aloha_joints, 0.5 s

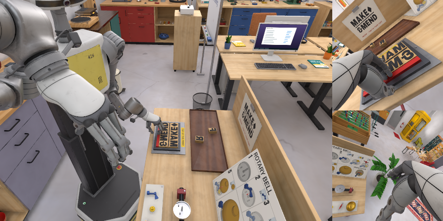R joints 80 75 -32 94 -100 99 -147, 595 -316 1484, 0 0 -100, 100 0 0, 104, tips 9 -10 133, 25 112 135, 7 113 135, -11 113 131. L joints -30 13 -36 126 -41 -72 62, 322 229 900, 8 4 -100, -87 -49 -9, 23, tips 15 -30 134, 25 -70 135, 7 -70 134, -11 -44 71. Torso joints 913. Base. Camera 852 -476 1776, -42 66 -62, 84 54 0
[-0.526, 0.224, -0.622, 2.200, -0.723, -1.260, 1.088, 0.23, 0.015, -0.030, 0.134, 0.025, -0.070, 0.135, 0.007, -0.070, 0.134, -0.011, -0.044, 0.071, 1.392, 1.309, -0.565, 1.632, -1.752, 1.730, -2.558, 1.00, 0.009, -0.010, 0.133, 0.025, 0.112, 0.135, 0.007, 0.113, 0.135, -0.011, 0.113, 0.131, 0.913, 0.000, 0.000, 0.000]

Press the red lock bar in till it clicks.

[-0.520, 0.234, -0.619, 2.149, -0.711, -1.233, 1.120, 0.25, 0.015, -0.029, 0.134, 0.026, -0.072, 0.136, 0.007, -0.073, 0.137, -0.011, -0.044, 0.071, 1.399, 1.300, -0.570, 1.622, -1.757, 1.733, -2.561, 1.00, 0.009, -0.010, 0.133, 0.025, 0.112, 0.135, 0.007, 0.113, 0.135, -0.011, 0.113, 0.131, 0.911, 0.000, 0.000, 0.000]
